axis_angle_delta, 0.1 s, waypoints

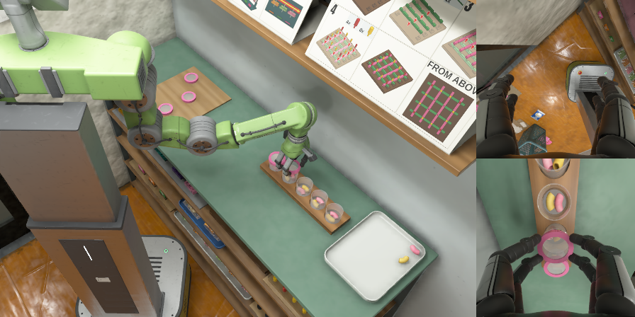R 131 -652 95, 3 3 -100, -65 76 0, 42, tips 19 -29 146, 18 29 146, -18 29 146, -18 -30 146. L 316 369 67, 0 0 -100, 0 -100 0, 126, tips 18 74 147, 18 -74 147, -18 -74 147, -18 74 147. Base. Camera -843 -508 1333, 63 3 -78, 2 -100 -1

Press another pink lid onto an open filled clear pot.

right position: -0.4 -0.3 -1.4; rotation: 0.67 -0.75 0.00 6.3; gripper: 2.8; thumb: -0.1 1.9 -0.5; index: 0.2 -2.8 -0.9; middle: 0.2 -2.7 -0.9; ring: 0.2 2.8 -0.9
left position: 0.0 -0.1 0.0
base: 0.0 0.0 0.0
